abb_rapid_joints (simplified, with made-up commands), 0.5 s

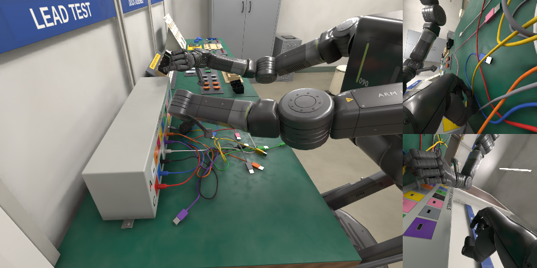R joints 54 38 -23 67 134 -57 -151, 680 -245 200, 91 42 -6, -38 87 32, 10, tips 17 29 107, 18 65 108, 6 44 74, -10 41 66, -22 39 59. L joints 81 -8 -79 30 116 -60 -117, 614 -150 1, 43 -33 -84, 62 79 0, 0, tips 19 -41 107, 19 -52 108, 7 -43 68, -10 -40 61, -21 -40 55. Torso joints 221. Base. Camera 569 512 431, -2 -83 -56, -100 4 -2
T_ROB_R: MoveAbsJ [53.6,37.9,-23.3,66.6,134.5,-56.6,-151.1], v10, fine, tool0;
T_ROB_R: g_MoveTo 10.2;
T_ROB_R: Set_thumb [17.3,29.1,106.8];
T_ROB_R: Set_index [17.6,64.9,107.8];
T_ROB_R: Set_middle [6.3,43.7,73.8];
T_ROB_R: Set_ring [-9.9,40.7,65.5];
T_ROB_R: Set_little [-21.7,39.4,59.1];
T_ROB_L: MoveAbsJ [81.3,-8.0,-79.3,29.6,116.2,-59.7,-117.3], v10, fine, tool0;
T_ROB_L: g_MoveTo 0.0;
T_ROB_L: Set_thumb [18.5,-41.0,106.7];
T_ROB_L: Set_index [18.9,-52.5,108.5];
T_ROB_L: Set_middle [6.7,-43.4,68.3];
T_ROB_L: Set_ring [-9.6,-40.0,60.7];
T_ROB_L: Set_little [-20.8,-40.1,54.9];
Set_torso [221.4];
Set_base [0.0,0.0,0.0];

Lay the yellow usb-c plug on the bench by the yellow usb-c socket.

T_ROB_R: MoveAbsJ [53.7,37.9,-23.4,66.4,134.5,-56.7,-151.1], v10, fine, tool0;
T_ROB_R: Set_thumb [17.3,29.2,106.8];
T_ROB_R: Set_index [17.5,64.5,107.2];
T_ROB_R: Set_middle [6.7,43.3,73.6];
T_ROB_R: Set_ring [-9.9,40.7,65.6];
T_ROB_R: Set_little [-21.5,39.4,59.2];
T_ROB_L: MoveAbsJ [81.6,-11.1,-78.4,23.6,116.8,-61.1,-120.3], v50, fine, tool0;
T_ROB_L: Set_thumb [18.6,-49.0,102.1];
T_ROB_L: Set_index [21.1,-43.8,102.9];
T_ROB_L: Set_middle [6.8,-43.4,64.0];
T_ROB_L: Set_ring [-10.1,-41.3,57.1];
T_ROB_L: Set_little [-21.1,-40.8,51.8];
Set_base [0.1,0.0,0.0];
